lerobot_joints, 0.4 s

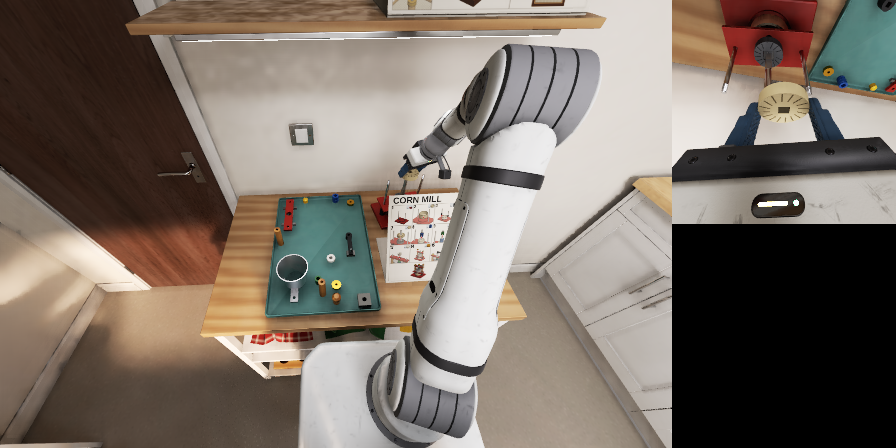R joints 17 28 100 29 34 120, 663 -124 1117, 41 16 -90, -36 93 0, 56. Torso joints 610. Base. Head -2 50. Camera 1 147 1638, 65 -2 -76, -4 -100 0
{"j1.pos": 17.4, "j2.pos": 28.0, "j3.pos": 100.1, "j4.pos": 29.4, "j5.pos": 34.4, "j6.pos": 119.8, "grip.pos": 51, "t1.pos": 610.1, "forward.pos": 0.0, "left.pos": 0.0, "turn_left.pos": 0.0, "pan.pos": -2.1, "tilt.pos": 49.7}

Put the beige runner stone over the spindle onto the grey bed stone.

{"j1.pos": 17.5, "j2.pos": 28.3, "j3.pos": 100.7, "j4.pos": 29.4, "j5.pos": 32.9, "j6.pos": 121.0, "grip.pos": 42, "t1.pos": 610.1, "forward.pos": 0.0, "left.pos": 0.0, "turn_left.pos": 0.0, "pan.pos": -2.2, "tilt.pos": 49.7}
